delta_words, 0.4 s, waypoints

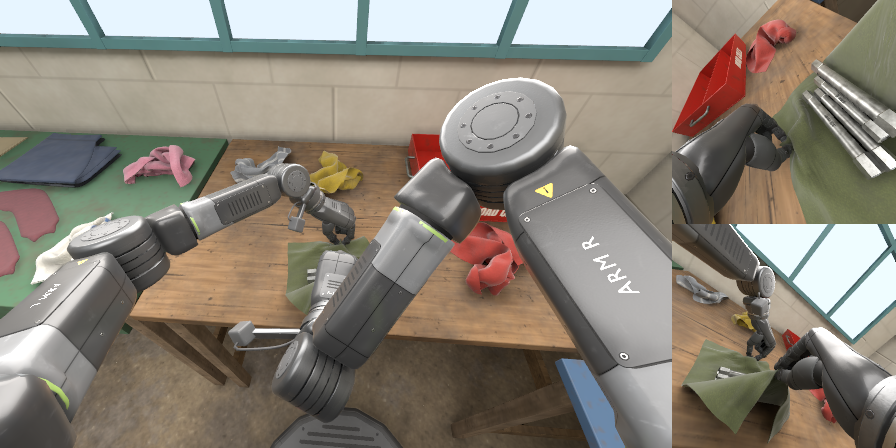R -1 446 271, 11 84 53, 17 -55 82, 0, tips 14 41 125, 21 51 126, 4 50 126, -13 47 121, -27 49 109. L 7 565 436, 1 100 0, -100 1 -4, 0, tips 13 -42 122, 16 -56 124, 7 -45 63, -10 -43 56, -22 -41 51. Base. Head 4 46. Camera 1379, 0 75 66, 100 0 0

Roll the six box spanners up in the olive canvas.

R right 0 tipaway 0t503526489i498486494m501491496r500500500l500500500 L left 1 up 18 near 7 tipaway 0t505477490i504522490m500501500r500500500l501500501 B500500500 E500500
